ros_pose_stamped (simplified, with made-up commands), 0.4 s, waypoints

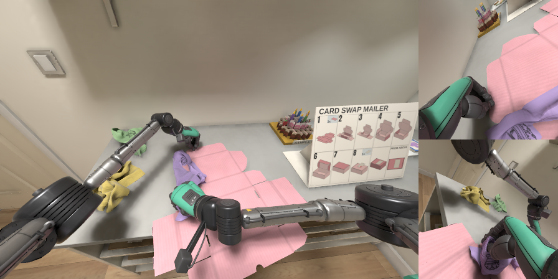R 353 59 33, 23 21 -95, 68 66 32, 0, tips 12 47 121, 23 51 126, 3 50 126, -12 47 121, -28 85 110. L 631 14 15, 1 -1 -100, -50 87 -1, 0, tips 13 -50 121, 21 -47 123, 4 -49 123, -13 -51 122, -28 -53 109. Base. Head -6 33. Camera 146 -9 490, 75 -8 -66, -10 -99 1
right_pose: {position: {x: 0.3529, y: 0.0588, z: 0.0329}, orientation: {x: 0.384, y: 0.909, z: 0.146, w: 0.067}}
right_gripper: {position: 0.0000}
right_thumb: {thumb_x: 0.0124, thumb_y: 0.0466, thumb_z: 0.1214}
right_index: {index_x: 0.0226, index_y: 0.0508, index_z: 0.1258}
right_middle: {middle_x: 0.0030, middle_y: 0.0501, middle_z: 0.1260}
right_ring: {ring_x: -0.0124, ring_y: 0.0474, ring_z: 0.1213}
right_little: {little_x: -0.0275, little_y: 0.0845, little_z: 0.1098}
left_pose: {position: {x: 0.6309, y: 0.0136, z: 0.0152}, orientation: {x: -0.259, y: 0.966, z: -0.005, w: 0.004}}
left_gripper: {position: 0.0000}
left_thumb: {thumb_x: 0.0129, thumb_y: -0.0495, thumb_z: 0.1214}
left_index: {index_x: 0.0210, index_y: -0.0468, index_z: 0.1232}
left_middle: {middle_x: 0.0037, middle_y: -0.0487, middle_z: 0.1234}
left_ring: {ring_x: -0.0129, ring_y: -0.0513, ring_z: 0.1220}
left_little: {little_x: -0.0280, little_y: -0.0534, little_z: 0.1088}
base: {forward: 0.0000, left: 0.0000, turn_left: 0.000}
head: {pan: -0.102, tilt: 0.579}

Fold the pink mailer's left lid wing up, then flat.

right_pose: {position: {x: 0.3543, y: 0.0597, z: 0.0318}, orientation: {x: 0.384, y: 0.910, z: 0.145, w: 0.064}}
right_gripper: {position: 0.0297}
right_thumb: {thumb_x: 0.0149, thumb_y: 0.0179, thumb_z: 0.1250}
right_index: {index_x: 0.0231, index_y: 0.0789, index_z: 0.1274}
right_middle: {middle_x: 0.0031, middle_y: 0.0802, middle_z: 0.1272}
right_ring: {ring_x: -0.0136, ring_y: 0.0804, ring_z: 0.1242}
right_little: {little_x: -0.0276, little_y: 0.0909, little_z: 0.1083}
left_pose: {position: {x: 0.6318, y: 0.0171, z: -0.0010}, orientation: {x: -0.260, y: 0.966, z: 0.002, w: 0.002}}
left_thumb: {thumb_x: 0.0205, thumb_y: -0.0811, thumb_z: 0.1003}
left_index: {index_x: 0.0192, index_y: -0.0297, index_z: 0.1138}
left_middle: {middle_x: 0.0050, middle_y: -0.0395, middle_z: 0.1187}
left_ring: {ring_x: -0.0129, ring_y: -0.0517, ring_z: 0.1220}
left_little: {little_x: -0.0279, little_y: -0.0541, little_z: 0.1088}
base: {forward: 0.0002, left: 0.0000, turn_left: 0.000}
head: {pan: -0.099, tilt: 0.579}
